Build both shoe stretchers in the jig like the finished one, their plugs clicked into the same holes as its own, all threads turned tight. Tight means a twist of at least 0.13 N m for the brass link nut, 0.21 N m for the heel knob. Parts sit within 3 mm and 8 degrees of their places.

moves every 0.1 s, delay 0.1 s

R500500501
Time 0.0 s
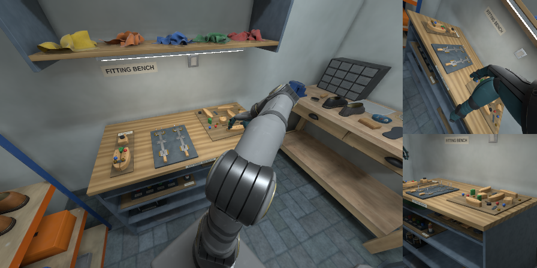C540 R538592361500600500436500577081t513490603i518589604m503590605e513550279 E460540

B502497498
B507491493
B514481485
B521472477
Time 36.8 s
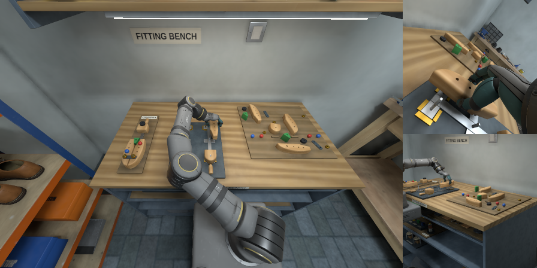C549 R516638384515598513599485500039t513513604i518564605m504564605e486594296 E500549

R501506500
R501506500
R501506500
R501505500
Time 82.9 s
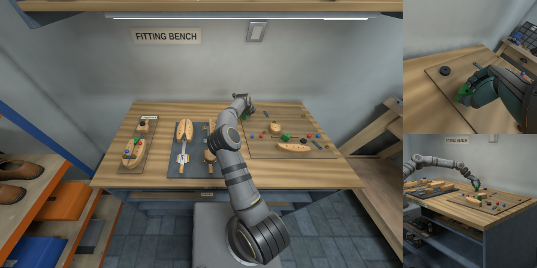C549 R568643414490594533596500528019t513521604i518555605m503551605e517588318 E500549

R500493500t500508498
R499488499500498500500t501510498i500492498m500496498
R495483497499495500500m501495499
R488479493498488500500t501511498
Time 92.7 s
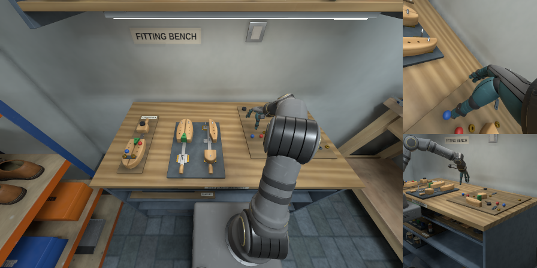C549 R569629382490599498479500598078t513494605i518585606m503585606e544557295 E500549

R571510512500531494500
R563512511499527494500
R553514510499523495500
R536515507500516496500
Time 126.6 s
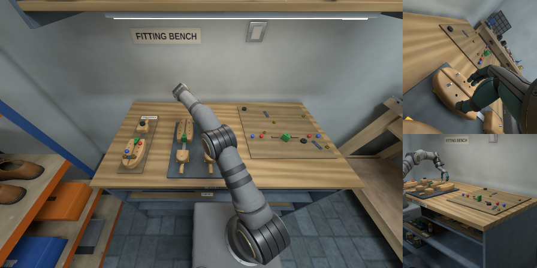C549 R505632384501600497600499498051t512507604i518571605m503571605e512582313 E500549

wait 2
R506497499t500505500i500495500m501495500
R513493498500499500500
R528491497501497500500t500505500m500495500
R542491495501496500500t500505500i500497500m500499500
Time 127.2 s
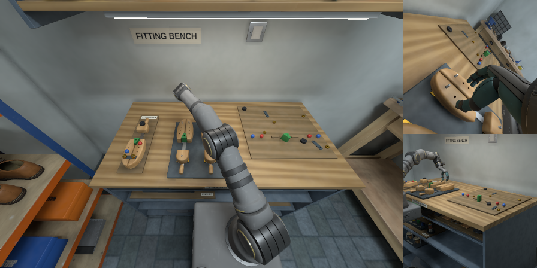C549 R507632384501600497600499499044t512510604i517567605m504568605e513580312 E500549

R559492493501494500500t500501500i500499500m500499500
R570494491500493501500t500505500i500496500m500498500
R577495490500492501500t500499500i501500500m500499500
R579497490500492500500t500499500i500501500
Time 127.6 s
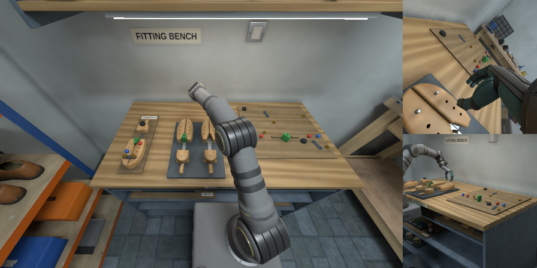C549 R525629382501600499600499506038t513514605i517564605m504565605e522567305 E500549

R578498490500492500500e531478479
R578499490500492500500
R578500491501492500500
R578502491501492500500
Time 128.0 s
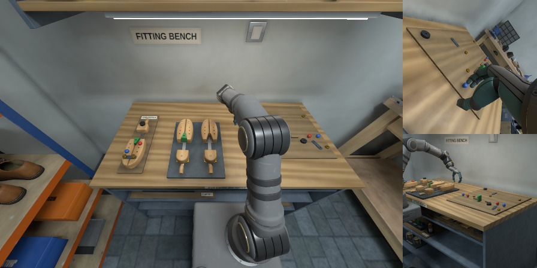C549 R554628378501600499599500516039t512513604i518565605m504565605e533558297 E500549

R578503491501492500500
R578504490500492500500
R578505490501492500500
R576507491501492500500
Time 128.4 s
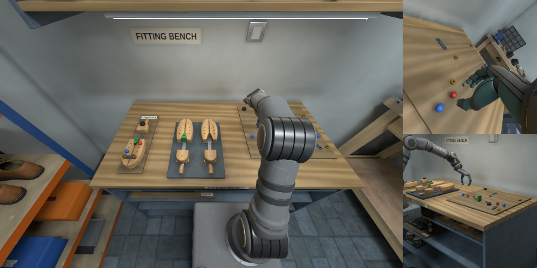C549 R582629375500600500597500526039t512513604i517565605m504565605e541555293 E500549

R569510492501493500500
R559511493500494500500
R542512495500496500500
R526512497500497500500
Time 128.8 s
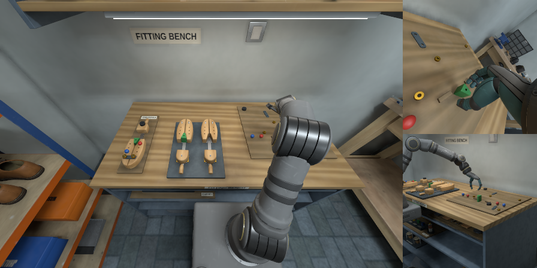C549 R608632371500600500594500535039t512513604i517565605m504565605e550557295 E500549

R511508499
R504504500
hold
hold
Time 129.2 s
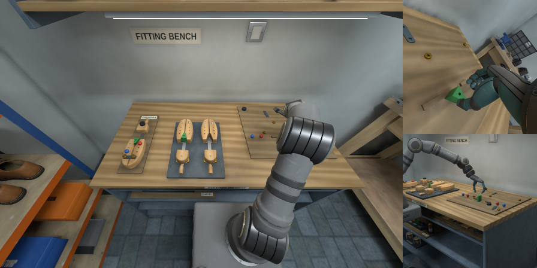C549 R614636371500600500593500537039t512513604i517565605m504565605e553559296 E500549

hold
hold
R499500500
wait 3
R500505501
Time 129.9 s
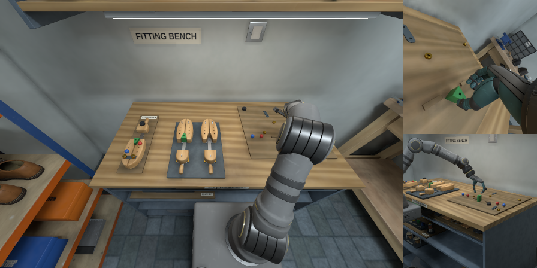C549 R614636371500600500593500537039t512513604i517565605m504565605e553559296 E500549

R500510502
R500515502
R500516501
R500514500
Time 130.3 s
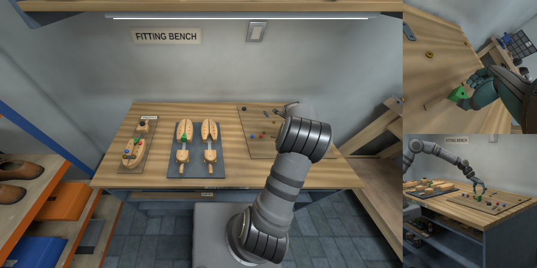C549 R614639371500600500593500537039t512513604i517565605m504565605e553560298 E500549

R500510500
R501505500
R501502500
hold
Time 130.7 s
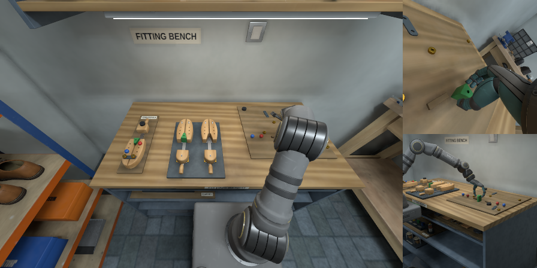C549 R614643371500600500593500537039t512513604i517565605m504565605e553561299 E500549

R500500500
hold
Rt500503500i500498500m500498500
Rt500505500i500495500m500495500
Rt500505500
Rt500505500i500495500m500496500
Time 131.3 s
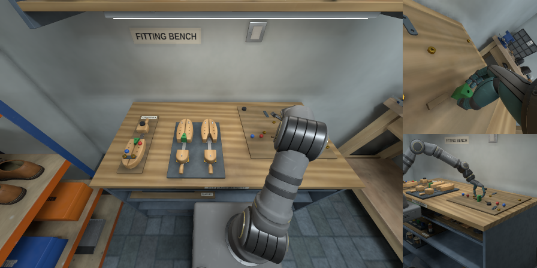C549 R614643371500600500593500537035t513515605i517563605m504563605e553561299 E500549

Rt500504500i500495500m500496500
Rt500504500m500496500
Rt500504500i500496500m500496500
Rt500505500i500495500m500496500
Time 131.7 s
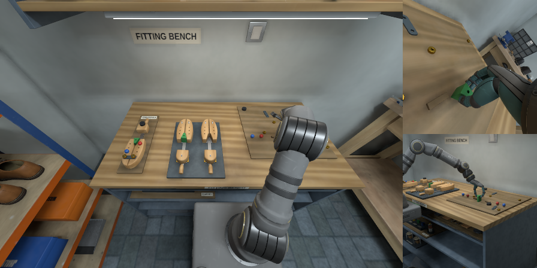C549 R614643371500600500593500537024t513520605i517557605m504557605e553561299 E500549

Rt500499500i501500500m500496500
Rt500499500i500501500m500496500
Rm500495500
Rm500497500
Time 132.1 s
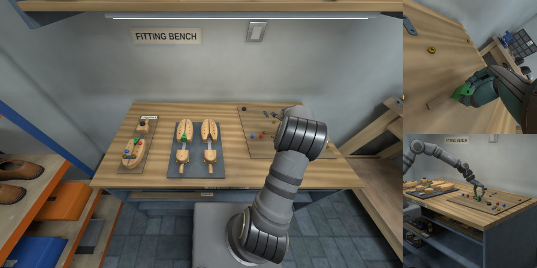C549 R614643371500600500593500537022t512520605i518557606m504553605e553561299 E500549

Rt501506498i500496499m500500499
Rt501509498i500495499
Rm500500499
R500497500t500507499i500495499m500498500
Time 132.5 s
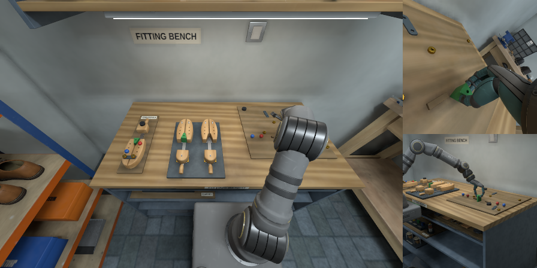C549 R614643371500600500593500537019t513522604i518556605m504552605e553561299 E500549

R500494500t500508498i500494498m500497499
R500489500i500493498
R498485500500498500500t501509498i499493498m500496499
R490480500500492500500t501510498
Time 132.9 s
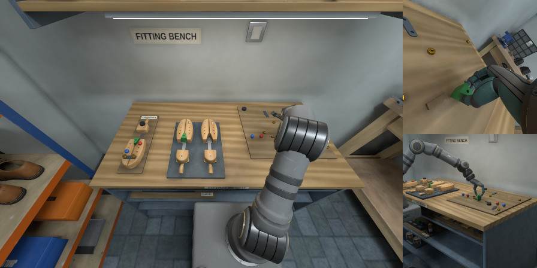C549 R614641371500600500593500537018t512523604i518555605m504552605e553561299 E500549

R479477499500484500500
R465478499500474500500i500493498
R454481498500465500500t502511497
R448485498500460500500i500492498m500497498
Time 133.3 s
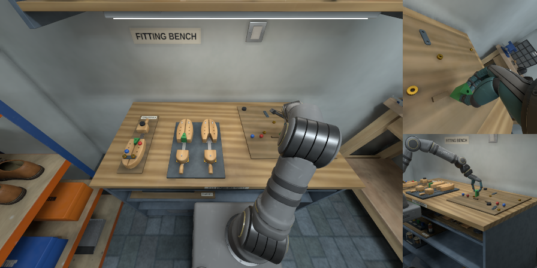C549 R607634371500600500585500553017t512523604i517555605m503551605e552556292 E500549

R445488497500458500500t502512497m500496498
R445491498500458500500t501513496i500491498
R444493498500458501500
R445495498500458501500
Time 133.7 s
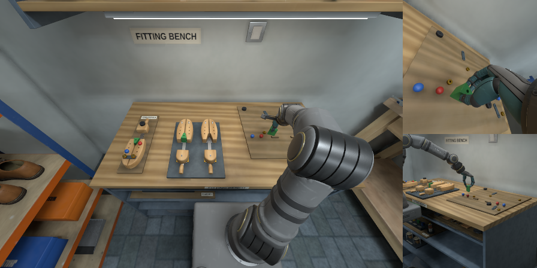C549 R588629370501600500548500588017t513523604i518555605m503551605e550550280 E500549

R444495498500458501500
R444496498500458501500
R444497498499457501500
R444498499499457501500
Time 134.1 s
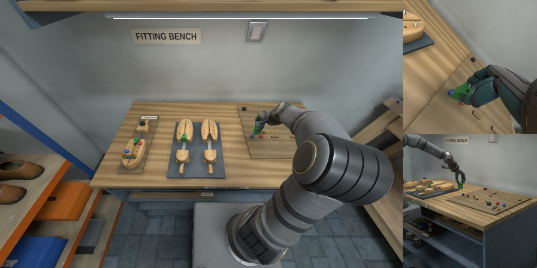C549 R568627369501600500497500600017t512524604i518555605m503551605e549549275 E500549

R444498499500457501500e512504506
R444499498500458501500
R445500498500458501500
R445501498499458501500
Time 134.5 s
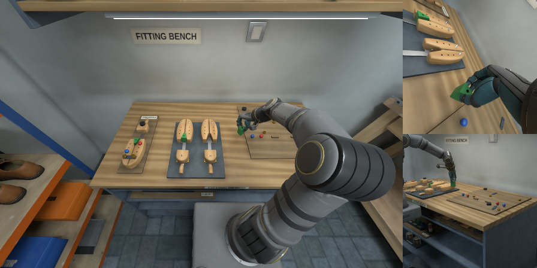C549 R547627368501600500446501584017t512524604i518555605m503551605e552550276 E500549

R445502498500458501500
R445503498500458501500
R446504497500459501500
R451506498499463500500
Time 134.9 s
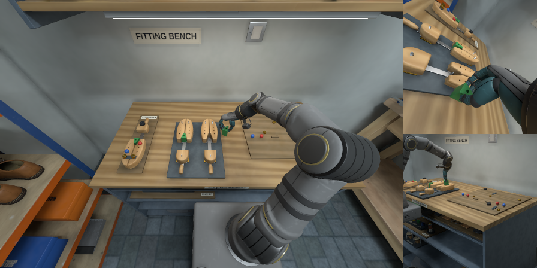C549 R527627367501600500411501545017t512524604i518555605m503551605e557554285 E500549

R458507498500468500500
R471510499500478500500
R484512499500488501500
R495509500
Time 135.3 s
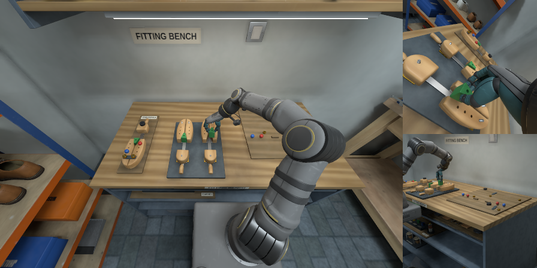C549 R511630367501600500400501505017t512524604i518555605m503551605e558561296 E500549

R499504500
R500500500500500500500
hold
hold
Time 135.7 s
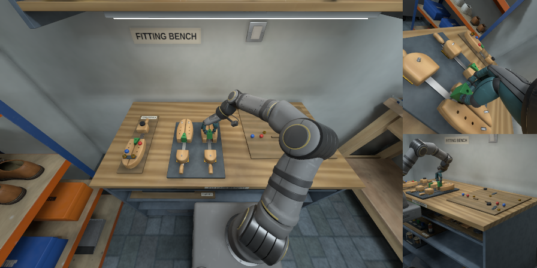C549 R509633367500600500400500501017t512524604i518555605m503551605e558562298 E500549

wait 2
R501500501
R502499501
hold
R501499500
hold
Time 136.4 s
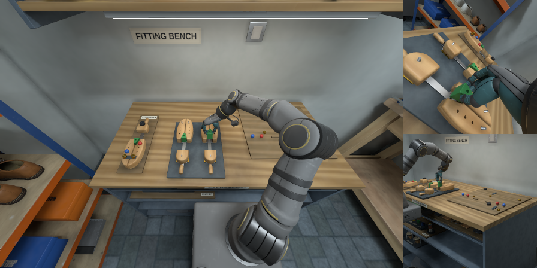C549 R510633367500600500400500501017t512524604i518555605m503551605e559563299 E500549

Ri499490497
hold
R501501500
R501502501500498500500
R501503501500498501500
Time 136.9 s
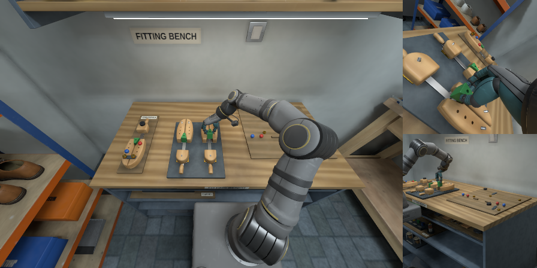C549 R510633367500600500400500501017t512524604i518555605m503551605e559563299 E500549

R500504501500497501500
R500504501
R500504501
R500503500
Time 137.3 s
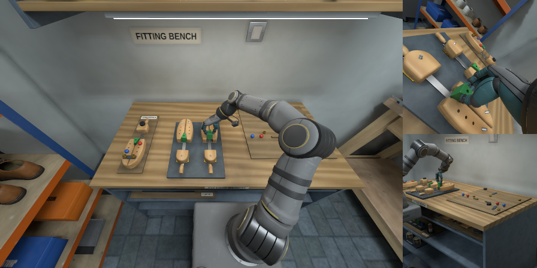C549 R510634367499600500400499498017t512524604i518555605m503551605e559564300 E500549

R500503500
R501502500
R501502500
hold
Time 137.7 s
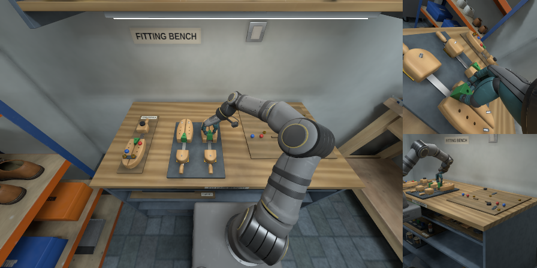C549 R510635367500600500400499498017t512524604i518555605m503551605e559564300 E500549

R500501500
hold
hold
hold
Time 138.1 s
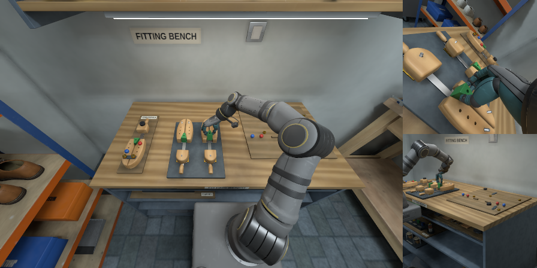C549 R510636367500600500400500498017t512524604i518555605m503551605e559564300 E500549

hold
R501501500501499500500
R501503500502499501500
R501505500502499501500
R500505500
R500505500
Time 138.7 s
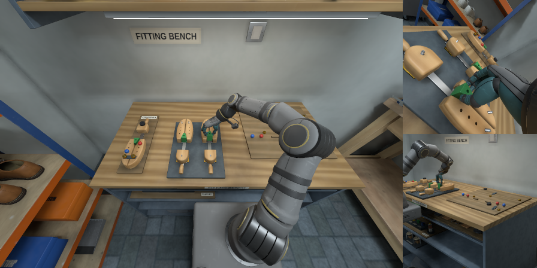C549 R510637367499600502400499497017t512524604i518555605m503551605e560565300 E500549

R500505500
R501505500
R501504500
R501503500
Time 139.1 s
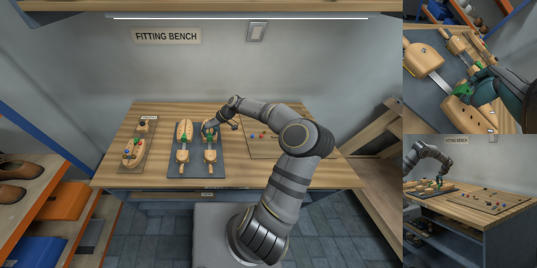C549 R510639367499600502400499497017t512524604i518555605m503551605e560565301 E500549

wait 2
Rt501506499i500495499m500498500
Rt501500500i500499500m500499500
Rt500499500i500501500m500501500
Rt500498500i500502500m500502500
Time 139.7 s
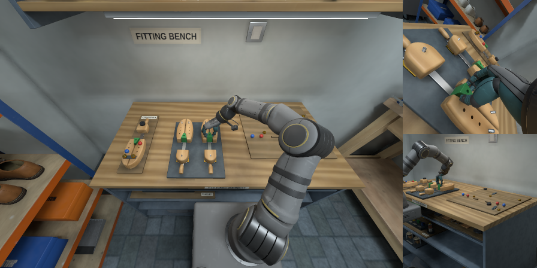C549 R510639367499600502400499497018t512523604i518555605m503552605e560565301 E500549

R500501500t500498500i500503500m500503500
Rt500497500i500503500m500503500
Rt500495500i500504500m500503500
Rt500495500i500505500
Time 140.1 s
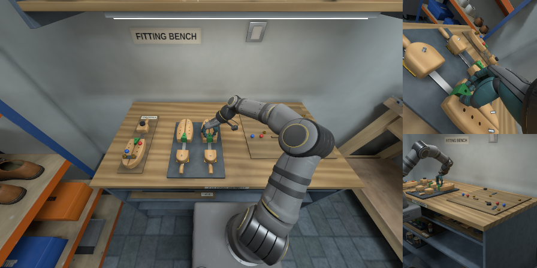C549 R510639367499600502400499497021t512522604i518557605m503554605e560565301 E500549

Rt500495500
Rt500496500
R501500501
hold
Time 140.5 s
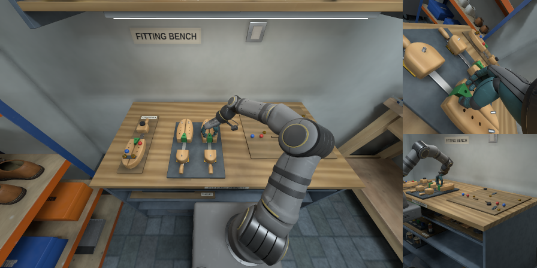C549 R510639367499600502400499497028t512518604i518561605m503556605e560565301 E500549

R500498500
R500496500
R500492500t500501501i500499500m500502500
R501488500t501502501i500498500m500503500
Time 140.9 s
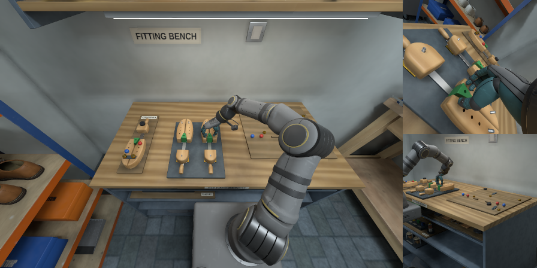C549 R510639367499600502400499497031t512516604i518562605m503556605e560565301 E500549

R500486500t501503500m500503500
R500485500
R501488500t500501500
R501493500
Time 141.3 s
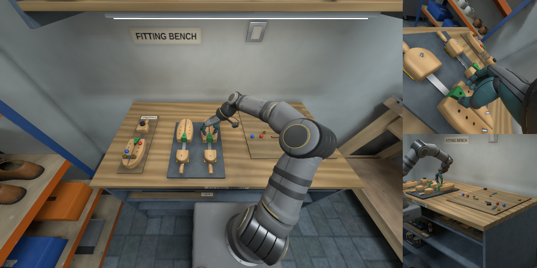C549 R509634367499600502400499497029t513519604i518560605m503559605e559564300 E500549

hold
hold
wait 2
Rt500497500i500504501m500497498
Rt500488502i499514502m501486489
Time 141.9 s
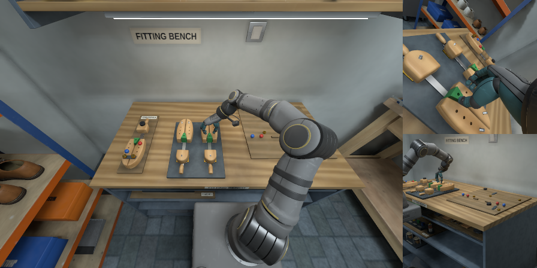C549 R510633367499600502400499497029t513518605i518560605m503560605e559563299 E500549

Rt500478500i497523500m501480475
Rt500476498i495523497m502482464
Rt500482497
Ri498507498
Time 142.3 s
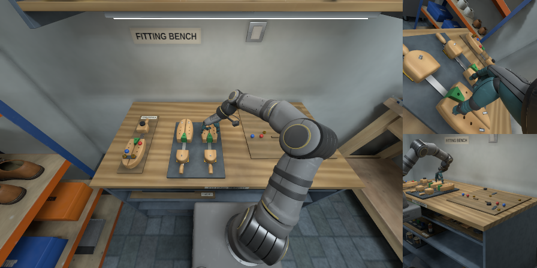C549 R510633367499600502400499497052t513496605i514585605m505537573e559563299 E500549

Rm500499494
Rm500500496
hold
R501499500t500507501i500497501
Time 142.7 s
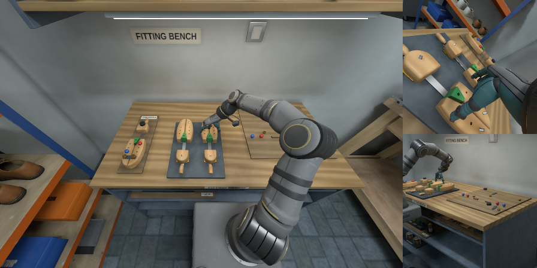C549 R510633367499600502400499497061t512490603i513589604m505536563e559563299 E500549

R504496501500503500500t501511498i500492501
R509494501499507500500t500514493i500489497
R517492502498515499500t500513487i500488491
R525492503496523499500t500511489i500488487
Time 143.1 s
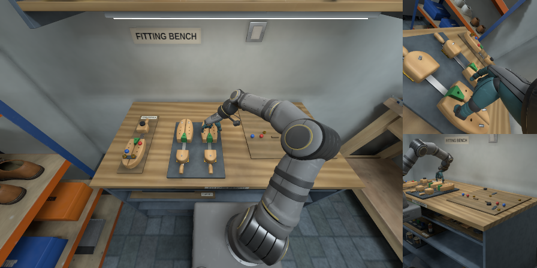C549 R511631367499600501400499502041t513503600i513578603m505537563e559562298 E500549

R535493504495531499500t500511493i500490490
R542495505495537499500t501509497i501490495
R546497506496540498500t500502499i500499498
R547498506496542497500t500503499i500496499m500500498
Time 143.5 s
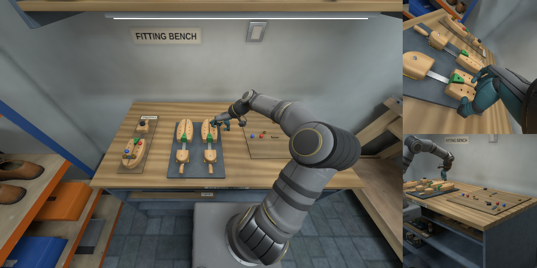C549 R524629369500600496409501541022t514516591i513564592m505537563e559557291 E500549

R547499506497542497500t500502500i500496500m500500499
R546500505498542497500
R547502505498542497500t500499500i500500501m500500501
R547503505499542497500t500501499i500497499m500500499
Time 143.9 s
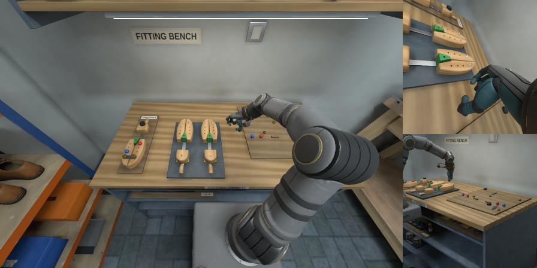C549 R541629370500600492443506582019t514517591i514561591m505537562e555552283 E500549

R547504505500542496500t500501500i500499500m500500501
R546505505501541496500i500497499m500500501
R546506505501541496500i500501500m500500501
R546508505502542497500
